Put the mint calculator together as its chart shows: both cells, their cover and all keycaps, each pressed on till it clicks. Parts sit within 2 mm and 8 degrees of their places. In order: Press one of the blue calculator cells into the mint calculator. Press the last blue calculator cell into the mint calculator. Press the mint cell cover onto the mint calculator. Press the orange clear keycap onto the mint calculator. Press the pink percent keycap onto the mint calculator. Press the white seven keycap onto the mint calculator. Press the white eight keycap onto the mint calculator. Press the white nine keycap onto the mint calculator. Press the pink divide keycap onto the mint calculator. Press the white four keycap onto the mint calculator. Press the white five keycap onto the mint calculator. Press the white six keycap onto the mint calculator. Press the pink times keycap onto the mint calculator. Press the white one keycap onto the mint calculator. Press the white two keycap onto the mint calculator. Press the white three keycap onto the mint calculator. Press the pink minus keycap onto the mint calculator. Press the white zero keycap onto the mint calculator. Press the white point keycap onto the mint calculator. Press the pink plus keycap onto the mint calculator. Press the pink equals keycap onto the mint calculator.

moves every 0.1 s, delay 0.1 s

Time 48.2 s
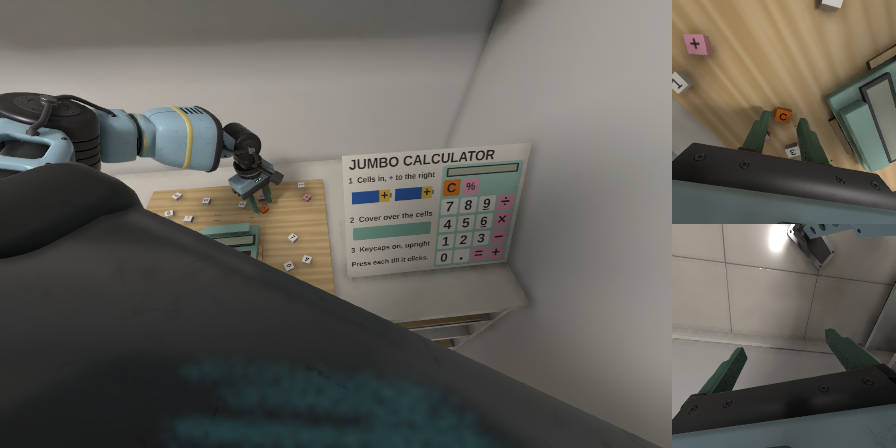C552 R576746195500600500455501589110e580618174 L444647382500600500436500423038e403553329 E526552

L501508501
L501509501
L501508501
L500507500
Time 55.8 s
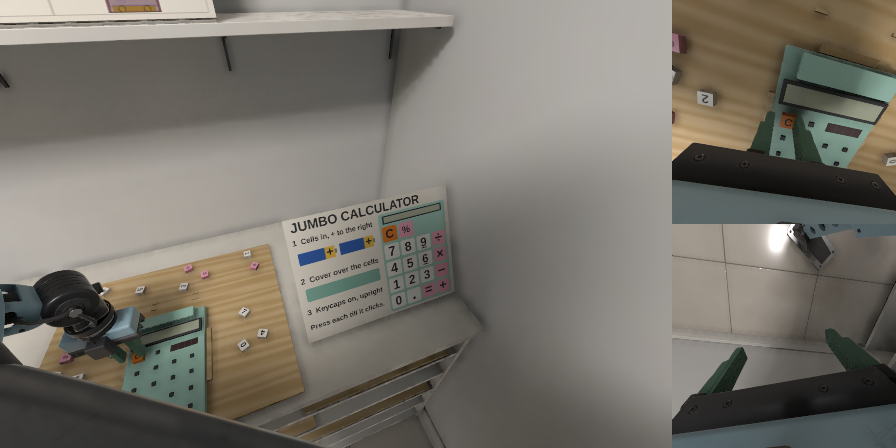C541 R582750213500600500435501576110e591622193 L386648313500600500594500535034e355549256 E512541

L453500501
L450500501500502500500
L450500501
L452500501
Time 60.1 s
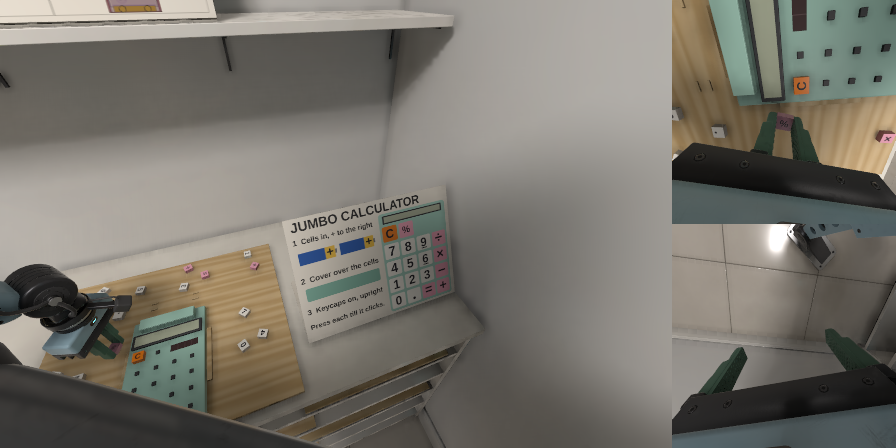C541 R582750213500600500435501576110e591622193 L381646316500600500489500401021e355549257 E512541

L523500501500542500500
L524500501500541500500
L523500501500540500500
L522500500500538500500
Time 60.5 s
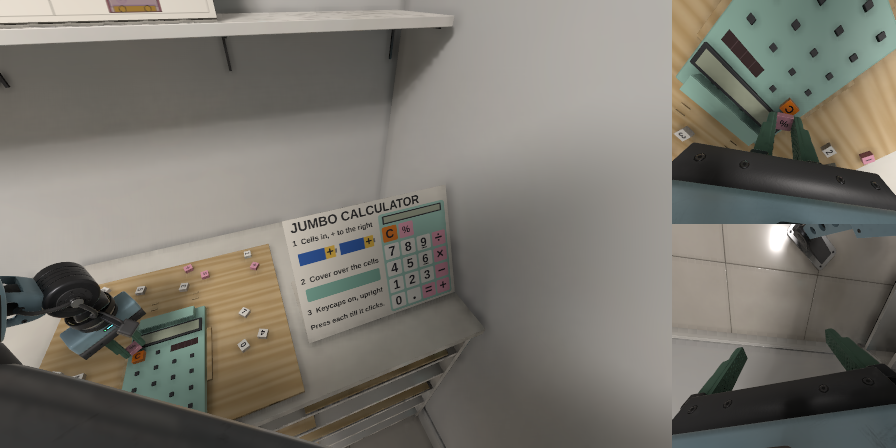C541 R582750213500600500435501576110e591622193 L391647316500600500434500425021e357551261 E512541

L519501500500533500500
L514502500500525500500
L509503500500515500500
L504504500500508500500
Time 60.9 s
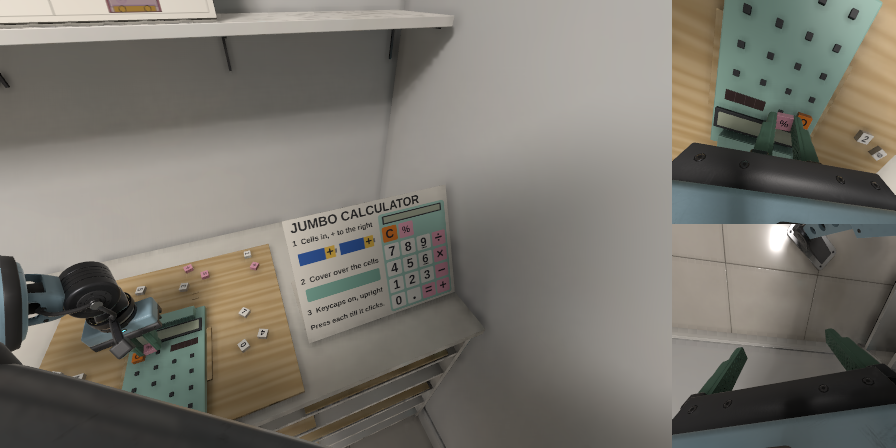C541 R582750213500600500435501576110e591622193 L398647316500600500408500461021e358552265 E512541

L501504500
hold
L500501500
hold
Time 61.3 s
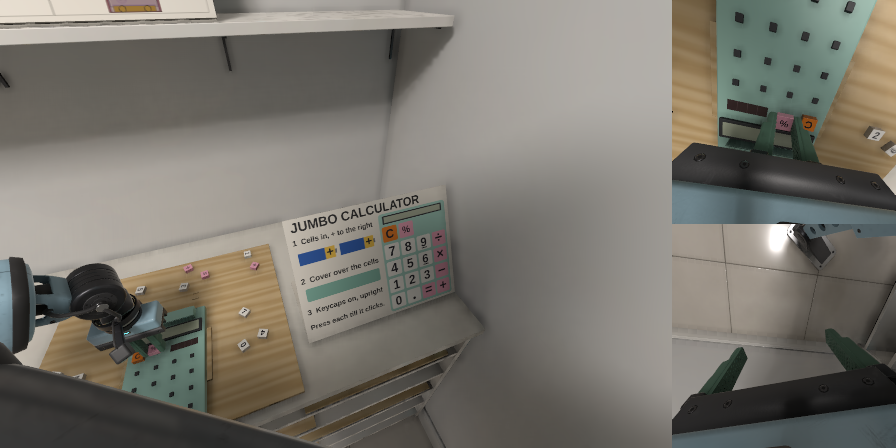C541 R582750213500600500435501576110e591622193 L399648316500600500406500465021e358553265 E512541

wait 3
L500502501
L500504501
L500506500
L500506500
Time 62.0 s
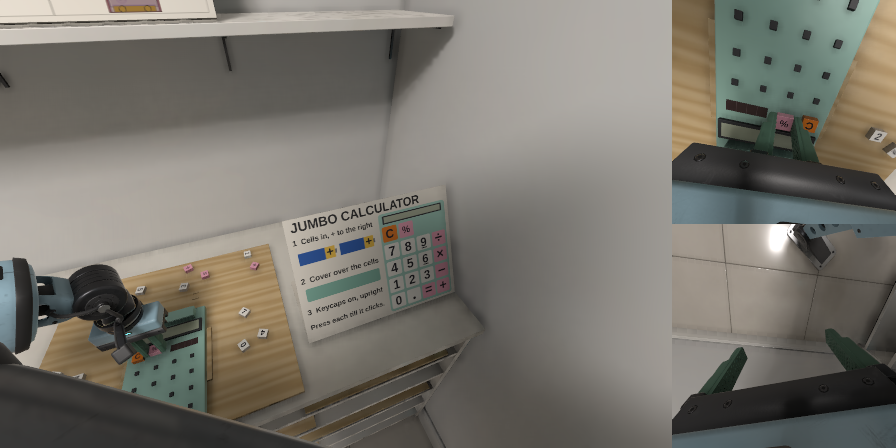C541 R582750213500600500435501576110e591622193 L399650316500600499406500465021e358553266 E512541

L500507500
L500508500
L500510500
L499512500
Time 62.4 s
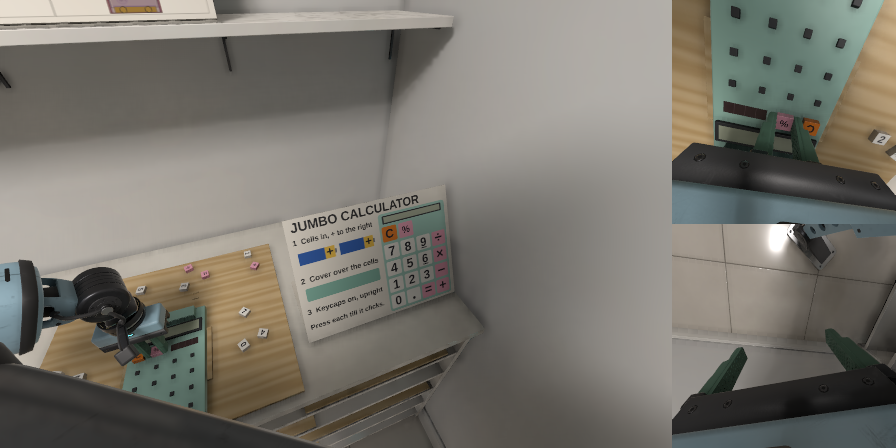C541 R582751213500600500435500576110e591622193 L399651317500600500406500465021e358554268 E512541

L500508500
L500503500
L500502500
hold
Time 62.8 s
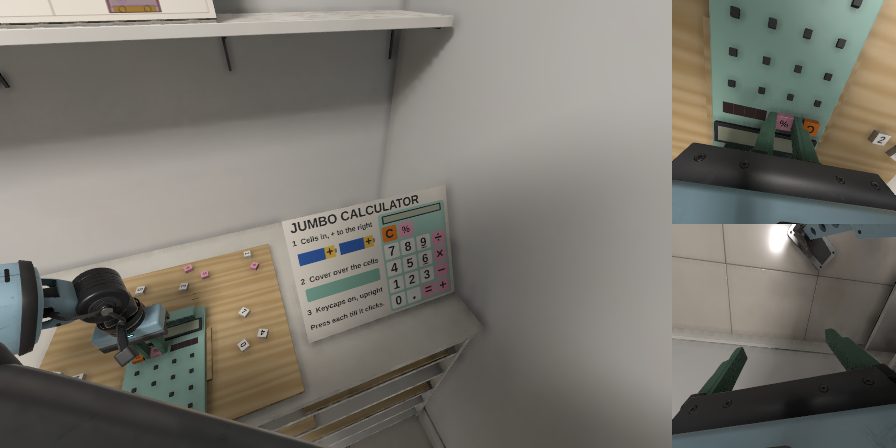C541 R582750212500600499435501576110e591622192 L399651316500600499406499465021e358554267 E512541

hold
hold
L500500500
hold
hold
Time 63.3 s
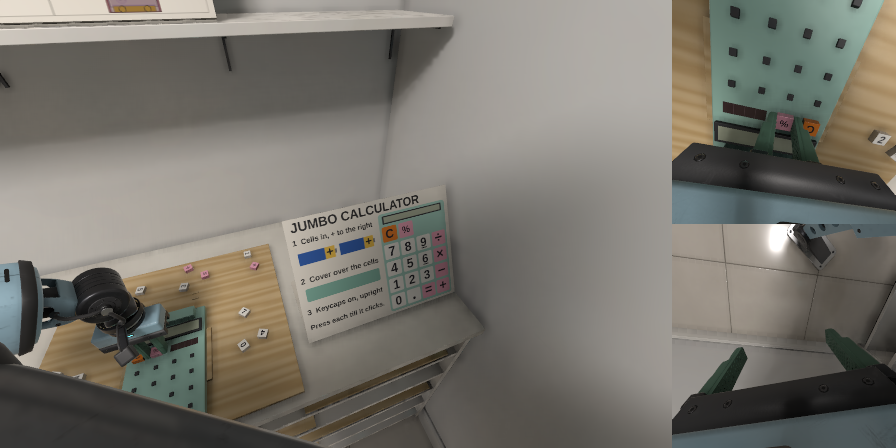C541 R582750213500600500435501576110e591622192 L399651316500600499406500465021e358554267 E512541

hold
L500500500500500500510
L500500500500500500505
hold
hold
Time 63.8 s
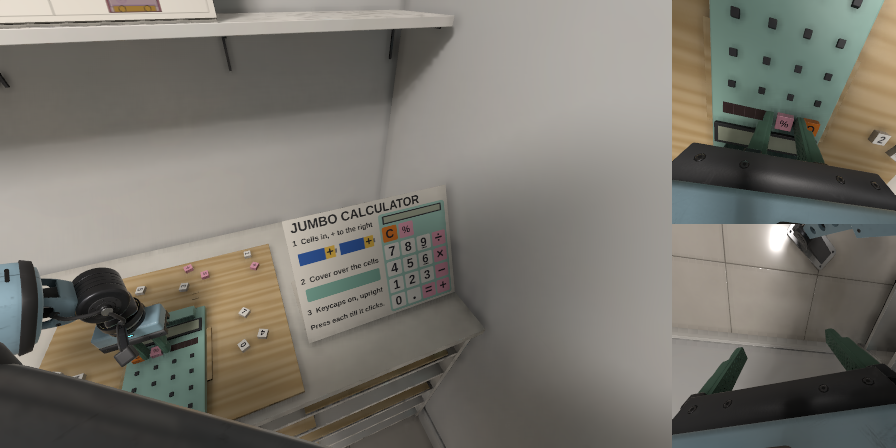C541 R582750213500600500435501576110e591622193 L399651316500600499406499465026e358554267 E512541

hold
L500497500
L501493501500499500500
L508491505500496500500
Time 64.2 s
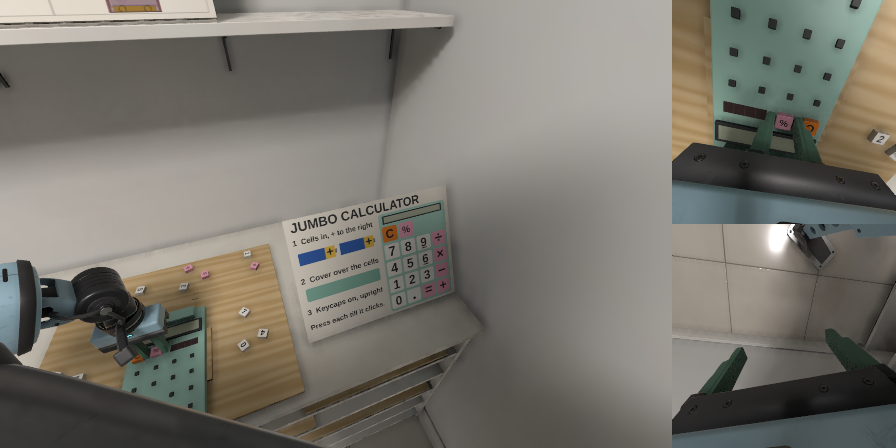C541 R582750213500600500435501576110e591622192 L399650316500600499407499464026e358553266 E512541

L516492510500491500510
L528495518500485500500
L539498525500479500500
L545500529500475500500
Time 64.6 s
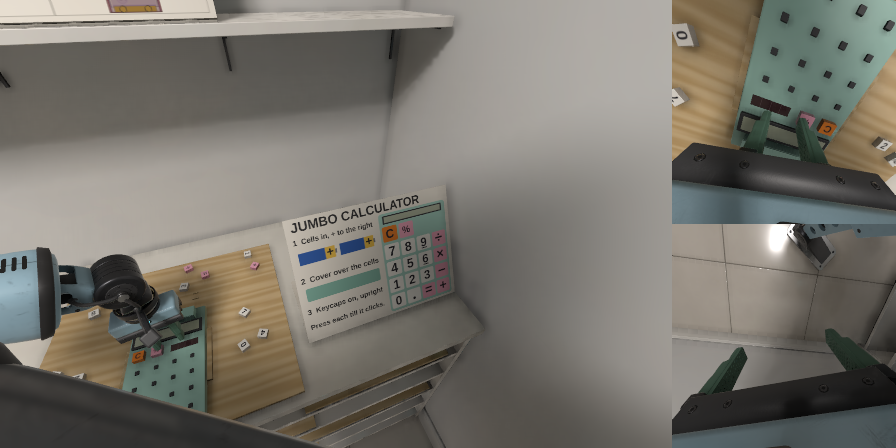C541 R582750213500600500435501576110e591622193 L410647324500600500416500445036e362557275 E512541

L547500531500474499500
L547500530500474499500
L545500529500475500500
L538501524500479500500e529509531
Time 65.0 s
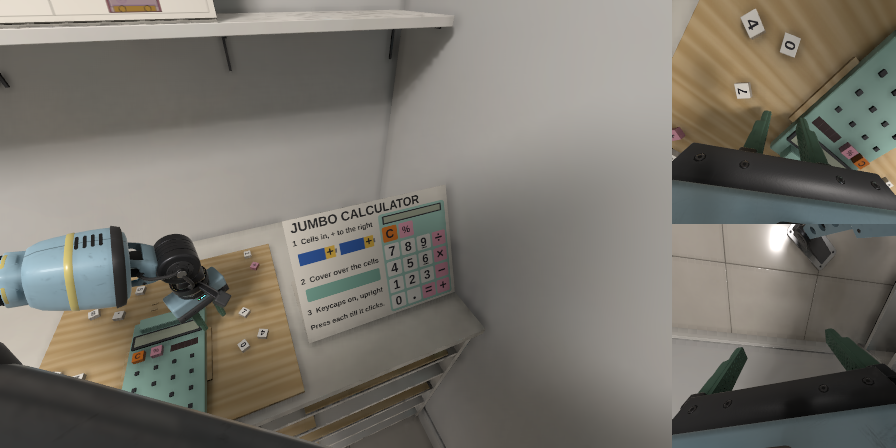C541 R582750213500600500435501576110e591622193 L428647335500600500439500420036e371562288 E512541

L530504519500483500500
L519506513500489500500
L510508506500494500500
L504506502
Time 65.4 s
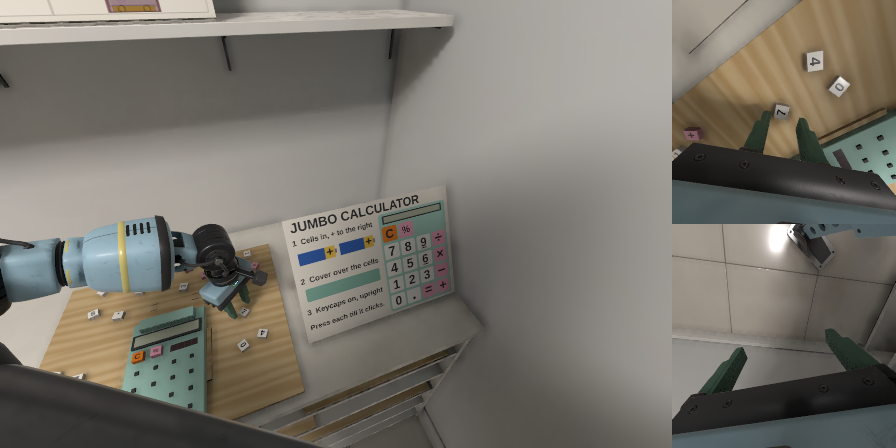C541 R582750213500600500435501576110e591621192 L439650343500600499459499409036e383566299 E512541

L501504501
L500502500
hold
hold
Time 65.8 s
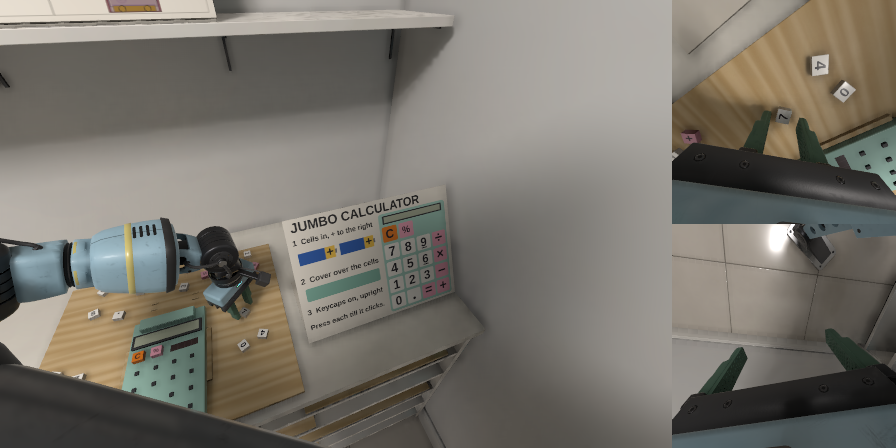C541 R582750213500600500435501576110e591622192 L439651343500600500459500409036e383567299 E512541

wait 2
L500504501
L500507501
L500509501
L500509500
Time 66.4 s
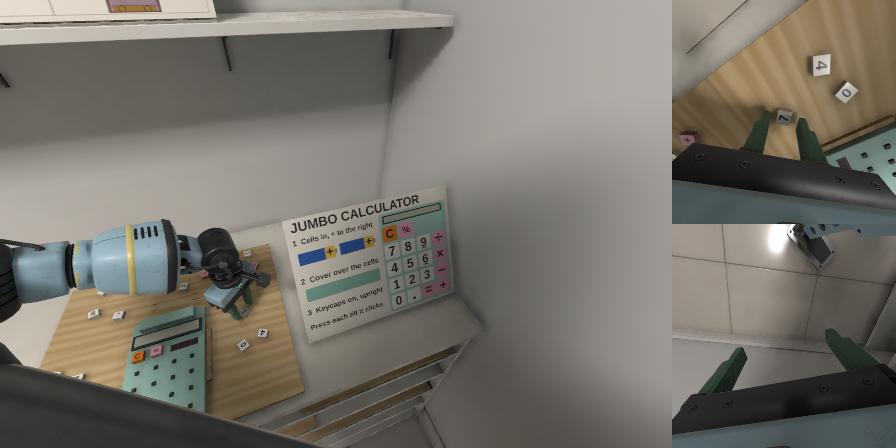C541 R582750213500600500435501576110e591622192 L439652343500600500459500409036e383568299 E512541

L500507500
L500504500500500500464
hold
hold
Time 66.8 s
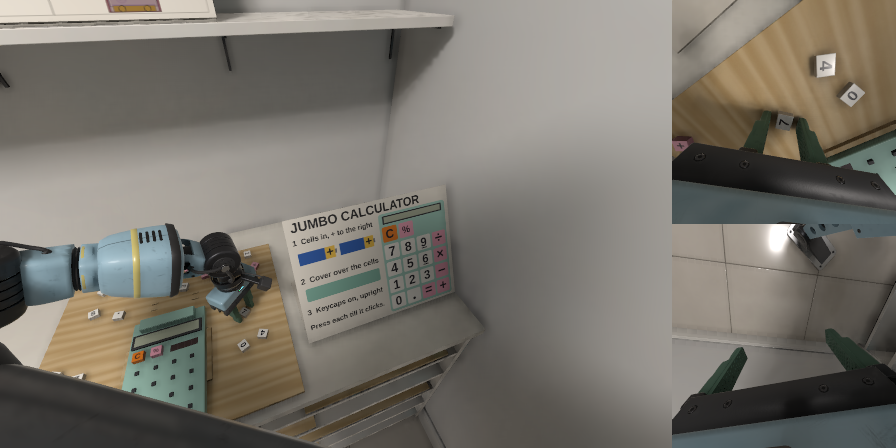C541 R582750213500600500435501576110e591622192 L440655343500600500459500409034e384569299 E512541

hold
hold
L500495500
L498489499
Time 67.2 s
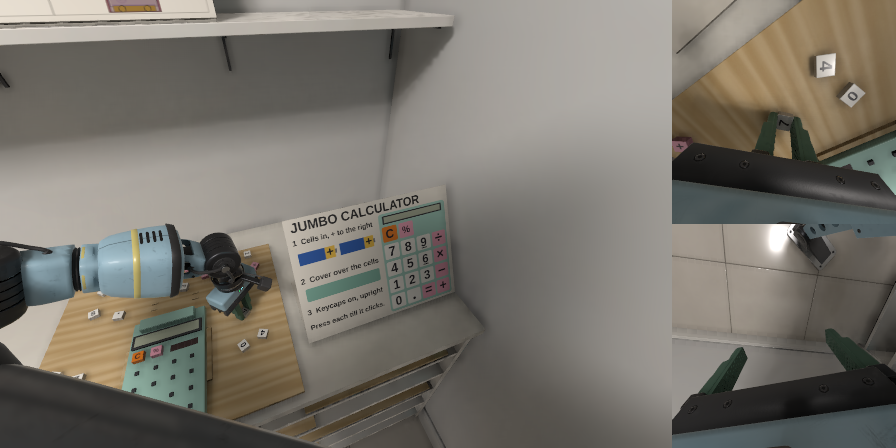C541 R582750213500600500435501576110e591622192 L440655343500600500459500409019e384569299 E512541

L492483494500496500500
L484481486500492500500
L472485477500487500500
L463491470500482500500
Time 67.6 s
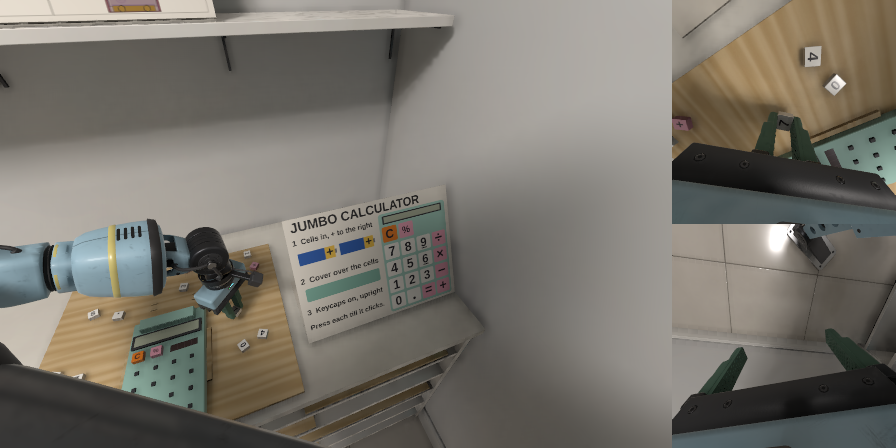C541 R582750213500600500435501576110e591622192 L433647337500600500470500405019e376564293 E512541

L458497466500480500500
L457499465499479499500
L457500465499479500500
L457500466500479500500
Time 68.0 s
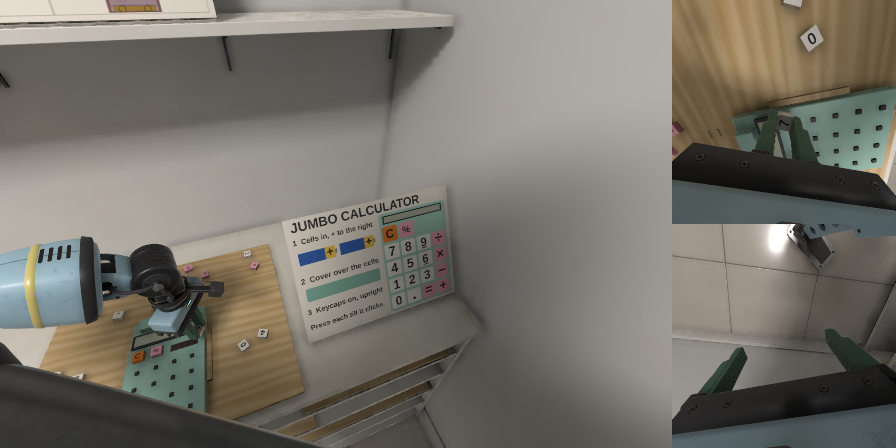C541 R582750213500600500435501576110e591622192 L414646323500600500500500400019e363558276 E512541

L458500466500480500500
L459500467499481500500
L466501473499484500500
L475502480500488500500
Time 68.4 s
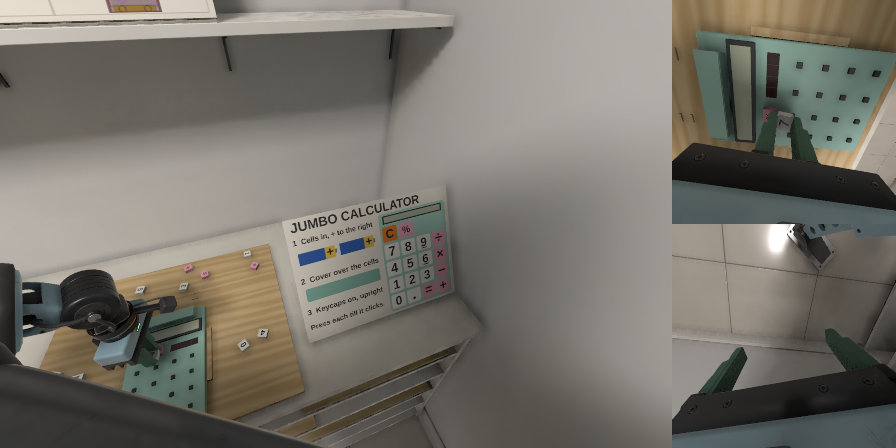C541 R582750213500600500435500576110e591622193 L399646310500600500525500403019e357551263 E512541

L484503488500492500500
L492504494500496500500
L497504498
hold
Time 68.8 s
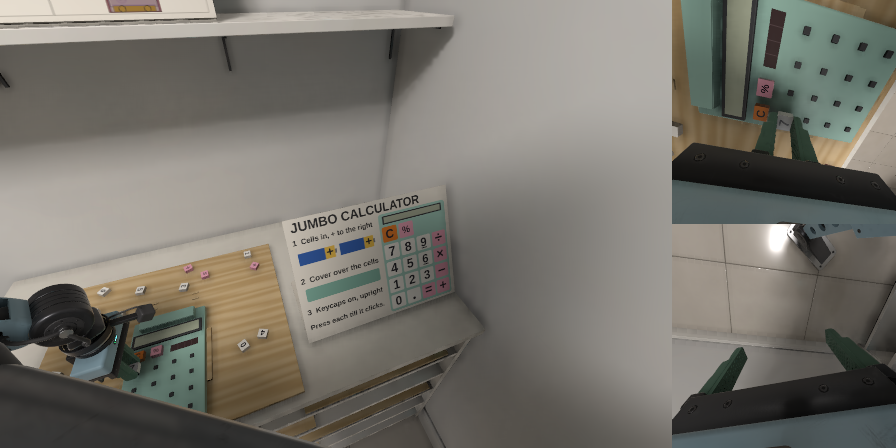C541 R582750213500600500435501576110e591622192 L393648305500600500535500406019e355548256 E512541

L500501500
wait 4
L500502500
L500505499
L500506499
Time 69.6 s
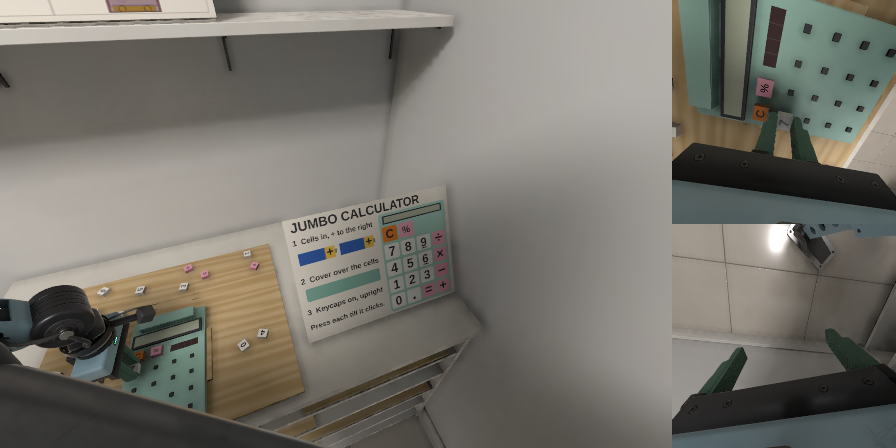C541 R582750213500600500435501576110e591622192 L393649305500600500535500406019e355548256 E512541

L500506500
L500507500
L500508500
L500510500
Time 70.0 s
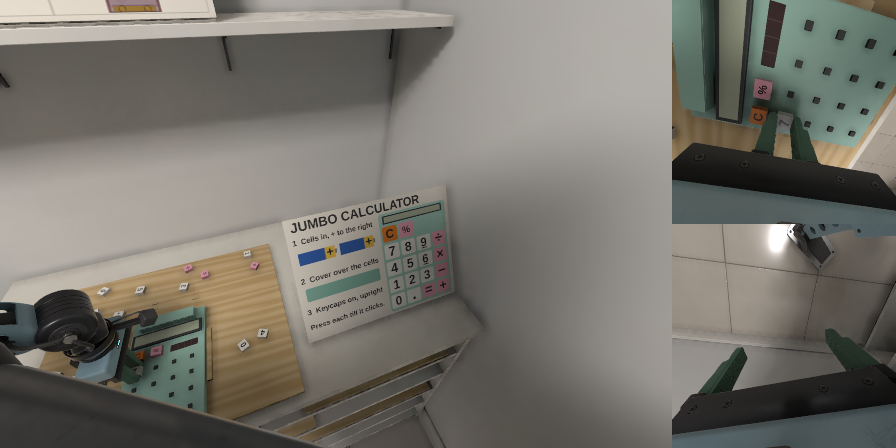C541 R582750213500600500435500576110e591622193 L393651305500600500535500406019e355549257 E512541

L500512500
L500508500
L500503499
L500502499
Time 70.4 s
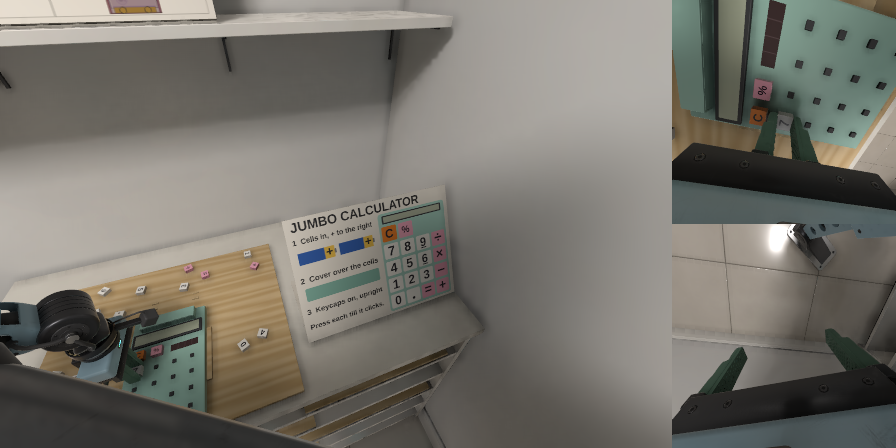C541 R582751213500600500435500576110e591622193 L393651306500600500535501406019e355549258 E512541

hold
hold
hold
L500500500
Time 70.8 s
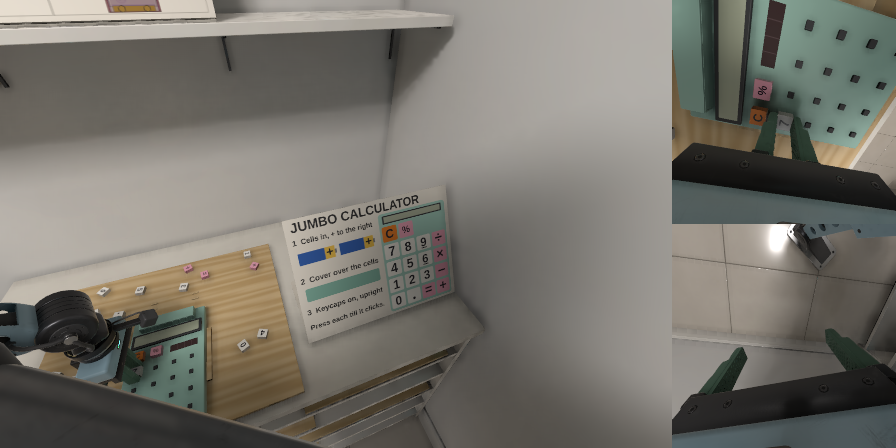C541 R582750212500600500435501576110e591621192 L393651305500600500535500406019e355549257 E512541

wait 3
L500500500500500500510
L500500500500500500505
hold
hold
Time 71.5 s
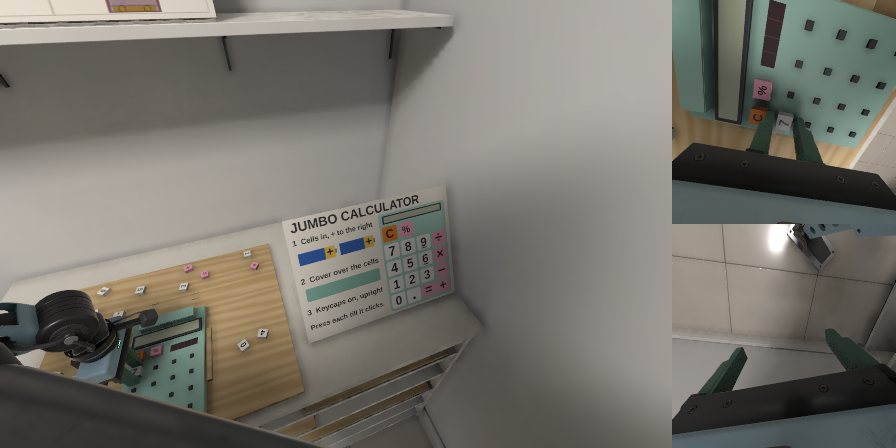C541 R582750213500600500435501576110e591621192 L393651305500600500535500406024e355549257 E512541

hold
L500497500
L499493501
L493491505500499500500
L484491511500497500512
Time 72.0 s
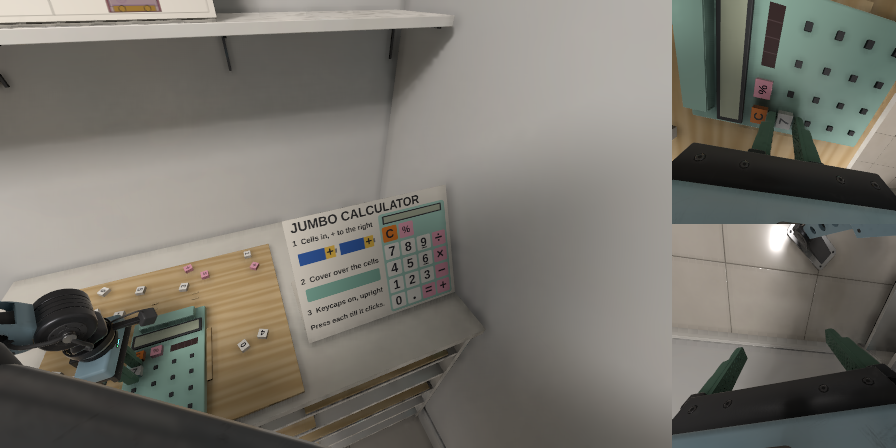C541 R582750213500600500435501576110e591622192 L393649306500600500535500406024e355548256 E512541

L472494520500495500500
L462498528500494500500
L457500532500493500500
L455500533500493500500
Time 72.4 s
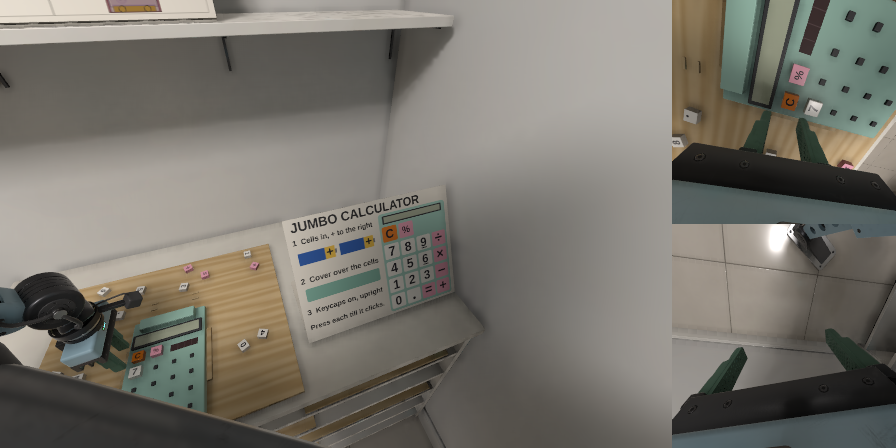C541 R582750213500600500435501576110e591622193 L380647315500600500542500409036e355548257 E512541

L455500533500493501500
L454500534500493501500
L456501532500493501500
L457501532501493500500
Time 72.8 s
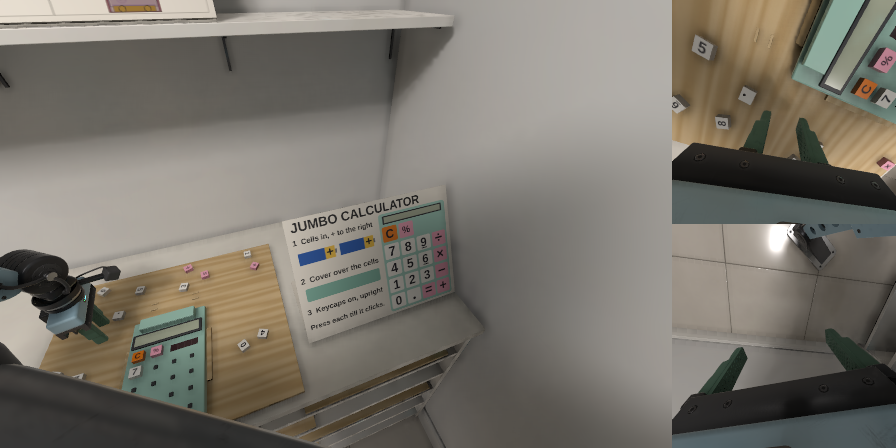C541 R582750213500600500435501576110e591622193 L360647329500600500551500414036e358553265 E512541

L463502527500494500500
L470504521500495501500
L481506513
L489507507
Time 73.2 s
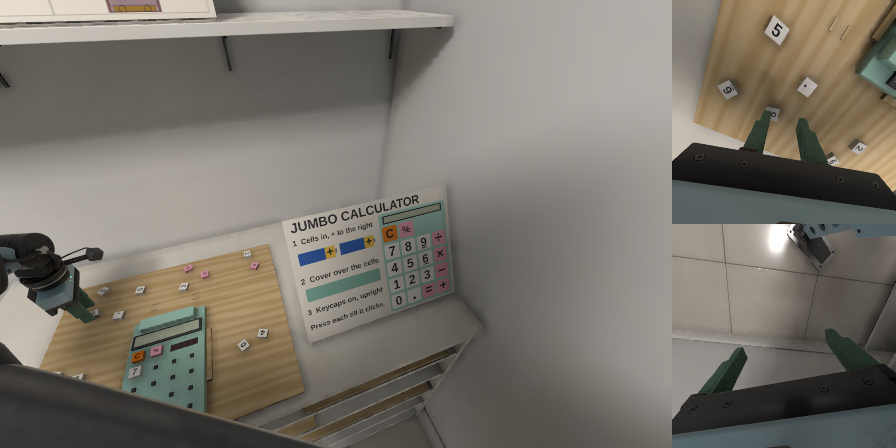C541 R582750213500600500435501576110e591621192 L346648339501600500558499419036e362558273 E512541

L495506503500499501500
L499505501
hold
hold
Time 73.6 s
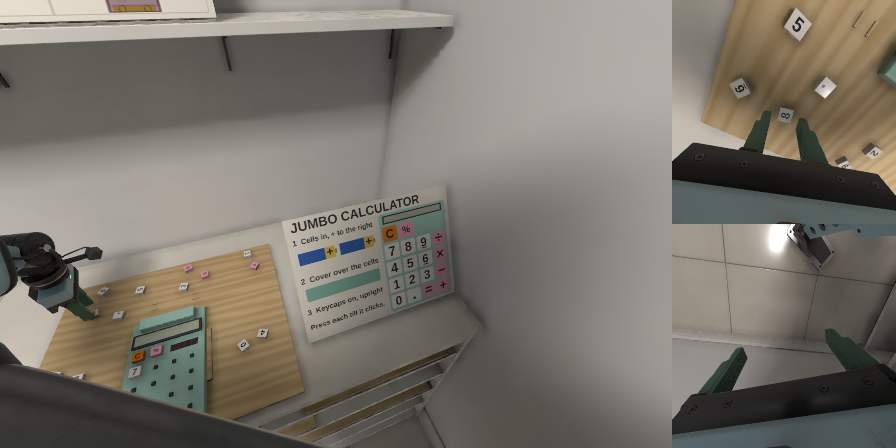C541 R582750213500600500435501576110e591622192 L344651341500600500559500419036e363560275 E512541

hold
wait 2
L501503500
L502506500
L502509500
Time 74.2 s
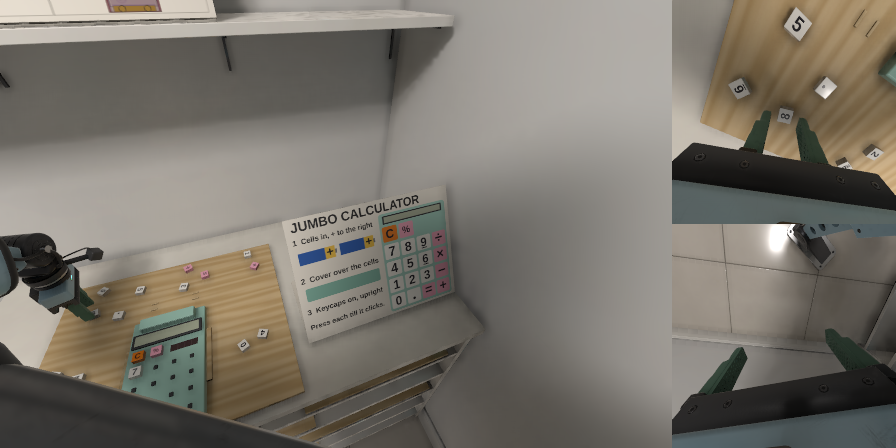C541 R582750213500600500435501576110e591622192 L344651341500600500559500419036e363560275 E512541

L501509501
L500507500
L499505500500501500464
hold
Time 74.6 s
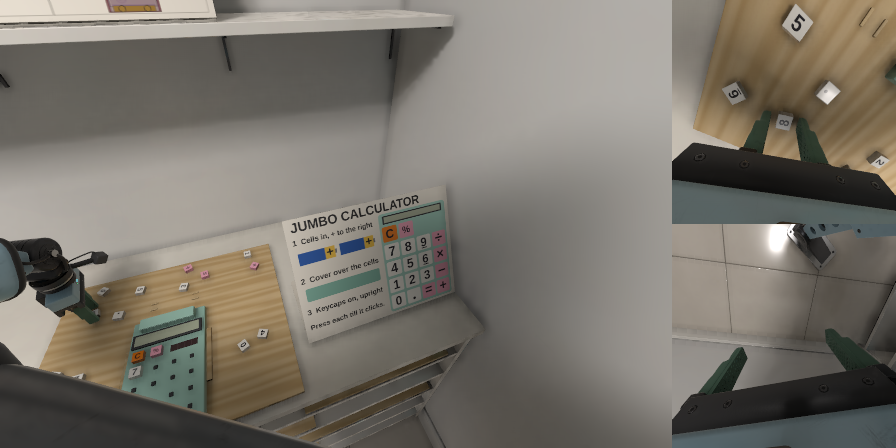C541 R582750213500600500435501576110e591621192 L345655341500600500559500419036e364562277 E512541

hold
hold
L501499500
L501494500
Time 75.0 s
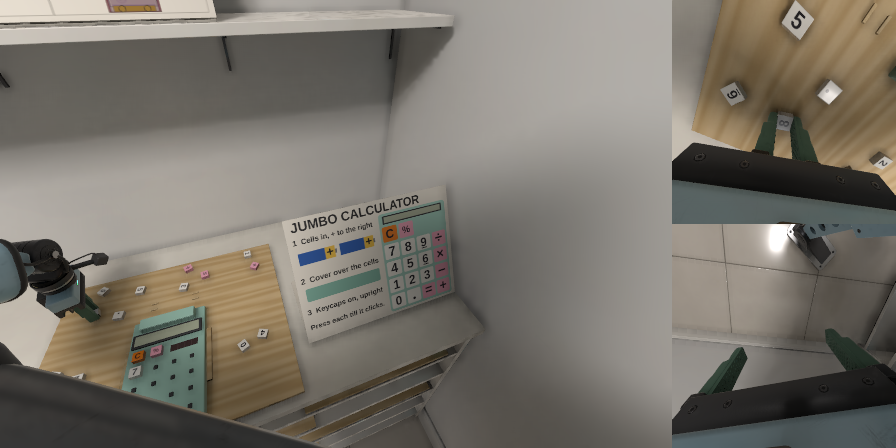C541 R582750213500600500435501576110e591622192 L345655341500600500558500419019e364562277 E512541

L502489499
L510482494500501500500
L520479488500502500500
L534481480500504499500
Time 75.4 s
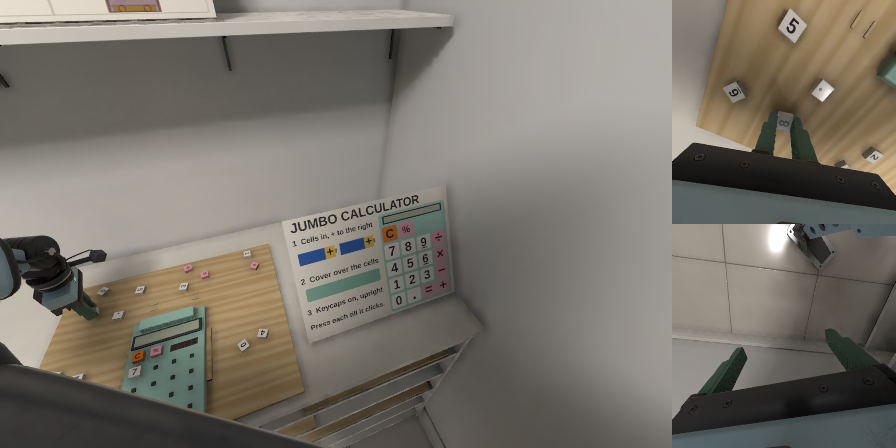C541 R582750212500600500435501576110e591621192 L347651340500600500558500418019e362559274 E512541

L545487474500506499500
L551493470500507499500
L553498469500508499500
L554500469499508499500
